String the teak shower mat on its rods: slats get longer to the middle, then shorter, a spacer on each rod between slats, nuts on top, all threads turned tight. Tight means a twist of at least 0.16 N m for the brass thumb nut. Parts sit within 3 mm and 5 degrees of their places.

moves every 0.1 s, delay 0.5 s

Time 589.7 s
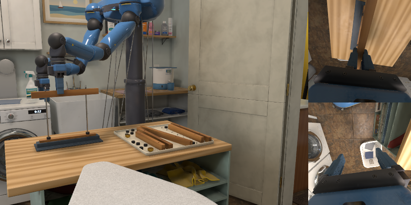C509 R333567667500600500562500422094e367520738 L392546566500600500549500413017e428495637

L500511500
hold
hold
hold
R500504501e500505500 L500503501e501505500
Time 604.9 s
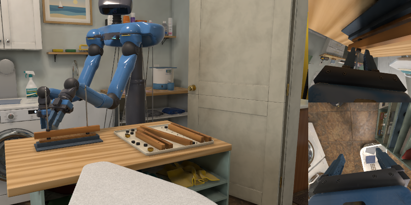C509 R333613667500600500562500422094e367566738 L383580566476574438593500464027e436569665

L551497518502504499500
L554498508502504499500
L554499500502504499500
L554500494502504498500
L554500489502504498500
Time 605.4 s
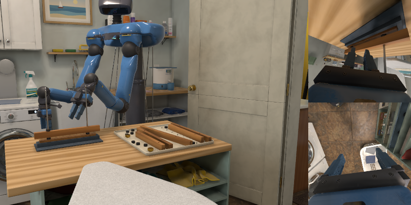C509 R333613667500600500562500422094e367566738 L403577588474576440592500460027e449578681

L553500485502504499500
L552500482501504499500
L551500481501504499500
L551501481501504499500
L551502482501503499500
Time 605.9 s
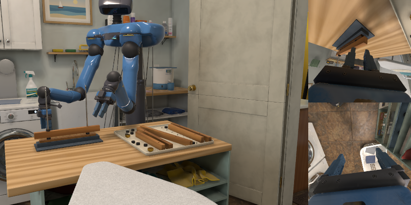C509 R333613667500600500562500422094e367566738 L431576591470578445588500453027e459580685

L551502483500503499500
L552502484500503500500
L552503485500502500500
L552504486499502500500
L552505486498502500500
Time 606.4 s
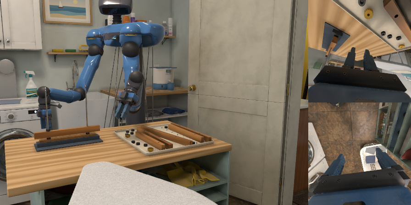C509 R333613667500600500562500422094e367566738 L460576582467580450584500445027e468577674

L553505488
L553506489499501501500
L553507490498501501500
L553508491497500501500
L553508491497500501500
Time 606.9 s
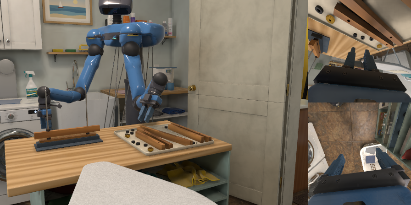C509 R333613667500600500562500422094e367566738 L489578573464580452580501440027e481570665

L552509491498500501500
L548510492498500501500
L542511494498500501500
L529511496
L515511497
